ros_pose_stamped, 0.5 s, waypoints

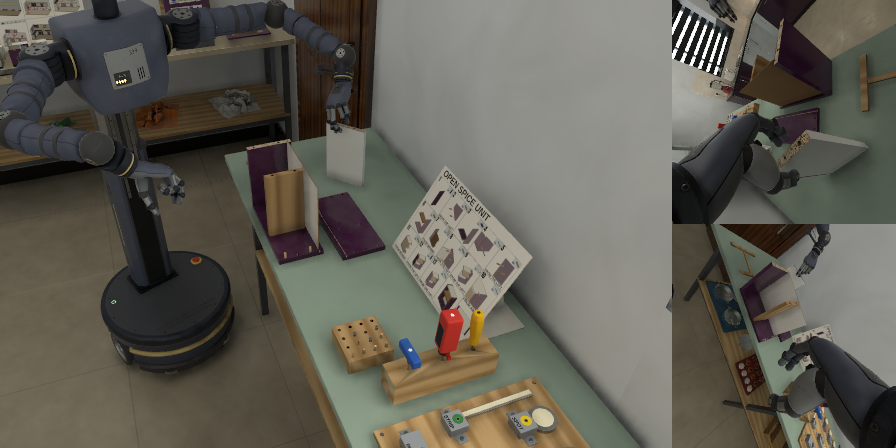R 674 -198 1196, 34 6 -94, -17 99 0, 45, tips 15 17 125, 24 77 126, 6 77 125, -10 40 66, -21 39 60. L 510 519 1079, 32 11 -94, -32 95 0, 45, tips 15 -17 124, 24 -77 126, 6 -77 125, -10 -40 66, -21 -39 59. Base. Camera 1828 -670 2086, -58 52 -63, 66 75 1
right_pose: {position: {x: 0.6738, y: -0.1982, z: 1.1959}, orientation: {x: -0.082, y: 0.981, z: 0.016, w: 0.173}}
right_gripper: {position: 0.0451}
right_thumb: {thumb_x: 0.0149, thumb_y: 0.0166, thumb_z: 0.1247}
right_index: {index_x: 0.0236, index_y: 0.0767, index_z: 0.1256}
right_middle: {middle_x: 0.0063, middle_y: 0.0769, middle_z: 0.1251}
right_ring: {ring_x: -0.0102, ring_y: 0.0401, ring_z: 0.0663}
right_little: {little_x: -0.0215, little_y: 0.0392, little_z: 0.0597}
left_pose: {position: {x: 0.5101, y: 0.5192, z: 1.0794}, orientation: {x: -0.162, y: 0.972, z: 0.026, w: 0.171}}
left_gripper: {position: 0.0449}
left_thumb: {thumb_x: 0.0147, thumb_y: -0.0169, thumb_z: 0.1242}
left_index: {index_x: 0.0236, index_y: -0.0767, index_z: 0.1256}
left_middle: {middle_x: 0.0058, middle_y: -0.0769, middle_z: 0.1252}
left_ring: {ring_x: -0.0097, ring_y: -0.0399, ring_z: 0.0660}
left_little: {little_x: -0.0214, little_y: -0.0388, little_z: 0.0595}
base: {forward: 0.0000, left: 0.0000, turn_left: 0.000}

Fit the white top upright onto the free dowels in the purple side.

right_pose: {position: {x: 0.6741, y: -0.1981, z: 1.1956}, orientation: {x: -0.082, y: 0.981, z: 0.016, w: 0.173}}
right_gripper: {position: 0.0449}
right_thumb: {thumb_x: 0.0150, thumb_y: 0.0169, thumb_z: 0.1249}
right_index: {index_x: 0.0237, index_y: 0.0766, index_z: 0.1255}
right_middle: {middle_x: 0.0062, middle_y: 0.0765, middle_z: 0.1256}
right_ring: {ring_x: -0.0098, ring_y: 0.0400, ring_z: 0.0661}
right_little: {little_x: -0.0213, little_y: 0.0393, little_z: 0.0593}
left_pose: {position: {x: 0.5195, y: 0.5233, z: 1.0509}, orientation: {x: -0.161, y: 0.972, z: 0.028, w: 0.171}}
left_gripper: {position: 0.0454}
left_thumb: {thumb_x: 0.0148, thumb_y: -0.0168, thumb_z: 0.1248}
left_index: {index_x: 0.0236, index_y: -0.0768, index_z: 0.1256}
left_middle: {middle_x: 0.0057, middle_y: -0.0776, middle_z: 0.1254}
left_ring: {ring_x: -0.0098, ring_y: -0.0404, ring_z: 0.0655}
left_little: {little_x: -0.0211, little_y: -0.0388, little_z: 0.0595}
